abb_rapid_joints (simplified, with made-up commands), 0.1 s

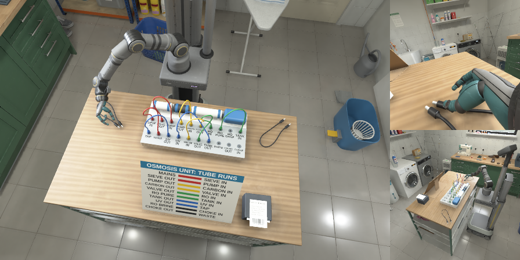R joints 52 54 -5 84 88 61 -64, 497 -306 33, 45 70 -55, 84 -55 0, 17, tips 12 19 105, 13 60 105, 5 36 62. Torso joints 564. Base. Camera 1065 216 1191, -45 -4 -89, -14 99 2
MoveAbsJ [52.1,53.6,-5.4,84.3,88.2,60.9,-63.7], v10, fine, tool0;
g_MoveTo 16.7;
Set_thumb [12.5,18.7,104.7];
Set_index [12.9,60.0,105.4];
Set_middle [5.5,36.1,62.2];
Set_torso [564.1];
Set_base [0.0,0.0,0.0];

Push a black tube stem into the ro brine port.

MoveAbsJ [51.1,55.0,-4.1,84.9,90.1,59.4,-65.4], v150, fine, tool0;
g_MoveTo 17.1;
Set_thumb [12.5,18.6,104.7];
Set_index [12.5,60.5,105.3];
Set_middle [5.5,36.1,62.3];
Set_base [0.0,-0.1,0.0];
